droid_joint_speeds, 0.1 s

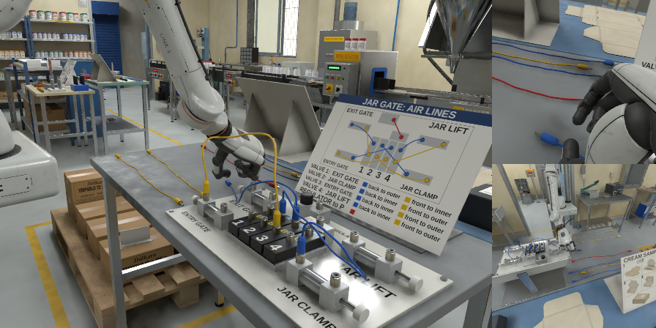R joints 18 38 119 -44 -31 71, 651 -50 37, 13 41 -90, 96 -29 1, 12, tips 24 43 155, 25 90 157, 9 62 105, -14 57 94, -30 55 85. Torso joints 582. Base. Camera -2 -849 390, 63 72 -29, 76 -65 2

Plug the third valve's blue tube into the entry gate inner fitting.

[0.03, 0.00, 0.03, 0.06, -0.08, 0.00, 0.92, 0.000, 0.000, 0.000, 0.000, 0.000, 0.000, 0.000, 0.000, 0.000, 0.000, 0.000, 0.000, 0.000, 0.000, 0.000, 0.000, 0.000, 0.000, 0.00]
